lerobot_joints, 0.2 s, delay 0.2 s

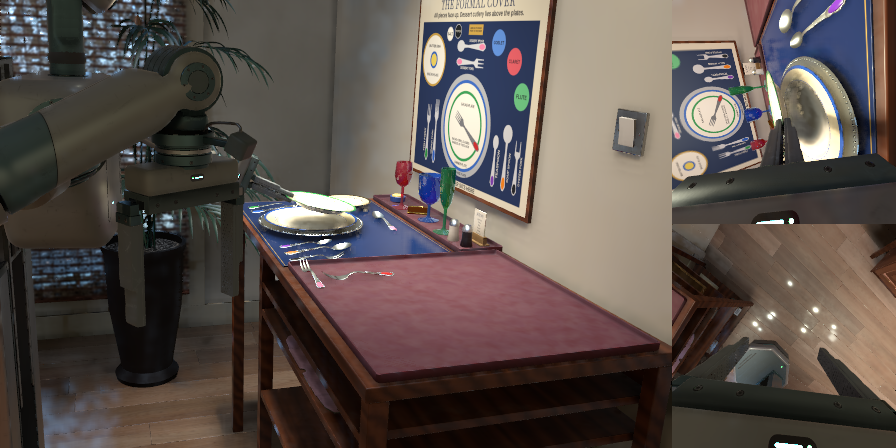R joints 108 105 -79 130 -74 115 -102, 274 -550 222, 0 0 -100, -77 -64 0, 128. L joints 90 104 -119 132 -9 -32 3, 515 537 101, 92 5 -40, -39 -2 -92, 3. Torso joints 655. Base. Camera 305 -1357 532, 17 95 -26, 98 -17 4
{"right_j1.pos": 108.1, "right_j2.pos": 105.1, "right_j3.pos": -78.6, "right_j4.pos": 129.6, "right_j5.pos": -74.4, "right_j6.pos": 114.9, "right_j7.pos": -102.4, "right_grip.pos": 100, "left_j1.pos": 90.2, "left_j2.pos": 103.6, "left_j3.pos": -118.7, "left_j4.pos": 131.7, "left_j5.pos": -9.1, "left_j6.pos": -32.2, "left_j7.pos": 2.7, "left_grip.pos": 3, "t1.pos": 654.8, "forward.pos": 0.0, "left.pos": 0.0, "turn_left.pos": 0.0}

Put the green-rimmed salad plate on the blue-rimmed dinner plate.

{"right_j1.pos": 108.0, "right_j2.pos": 105.2, "right_j3.pos": -78.8, "right_j4.pos": 129.7, "right_j5.pos": -74.5, "right_j6.pos": 114.8, "right_j7.pos": -102.5, "right_grip.pos": 100, "left_j1.pos": 95.8, "left_j2.pos": 105.4, "left_j3.pos": -128.9, "left_j4.pos": 127.4, "left_j5.pos": -20.2, "left_j6.pos": -29.0, "left_j7.pos": 10.2, "left_grip.pos": 0, "t1.pos": 655.7, "forward.pos": -0.1, "left.pos": -0.1, "turn_left.pos": 0.0}
